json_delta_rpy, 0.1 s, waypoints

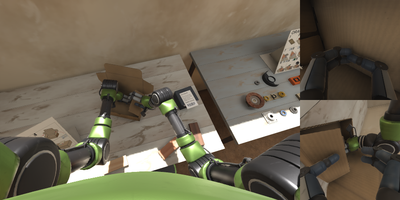R 456 113 146, 28 85 -44, 13 42 90, 47, tips 0 -32 129, 12 32 131, -12 32 131. L 513 161 4, -1 -53 -85, 22 82 -52, 0, tips 0 2 127, 12 -5 130, -12 -4 130. Base. Camera 91 0 902, 44 1 -90, 2 -100 0

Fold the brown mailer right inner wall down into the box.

{"right": {"position": {"x": 2.3, "y": 5.6, "z": -3.9}, "rotation": {"roll": 2.1, "pitch": -0.4, "yaw": -0.8}, "grip": 0.38, "thumb": {"thumb_x": 0.0, "thumb_y": -0.2, "thumb_z": 0.2}, "index": {"index_x": 0.0, "index_y": 0.1, "index_z": -0.1}, "middle": {"middle_x": 0.0, "middle_y": 0.3, "middle_z": 0.1}}, "left": {"position": {"x": -1.8, "y": -1.0, "z": -8.7}, "rotation": {"roll": -1.4, "pitch": 0.6, "yaw": -0.2}, "thumb": {"thumb_x": 0.0, "thumb_y": 0.6, "thumb_z": 0.4}, "index": {"index_x": 0.0, "index_y": 2.0, "index_z": -0.6}, "middle": {"middle_x": 0.0, "middle_y": 2.8, "middle_z": -1.2}}, "base": {"forward": 0.1, "left": -0.4, "turn_left": 0.0}}
